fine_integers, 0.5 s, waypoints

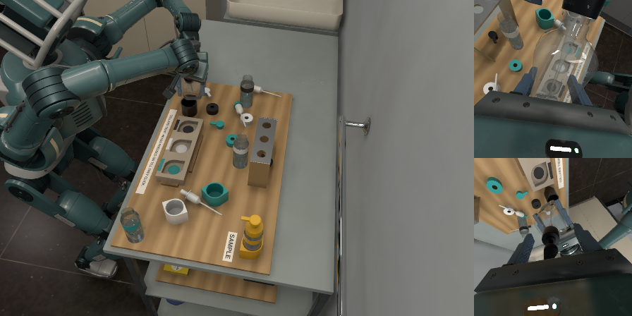R 409 81 292, -15 59 -79, -98 0 19, 79. L 401 125 195, 17 -64 -75, -97 -25 0, 61. Base. Camera 681 -761 1004, -9 63 -78, 98 18 3
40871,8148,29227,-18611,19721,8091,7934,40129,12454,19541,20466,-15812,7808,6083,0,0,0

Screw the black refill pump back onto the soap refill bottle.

40675,8130,29128,-24146,8010,4769,7934,40124,12474,19545,20463,-15808,7808,5133,0,-21,0
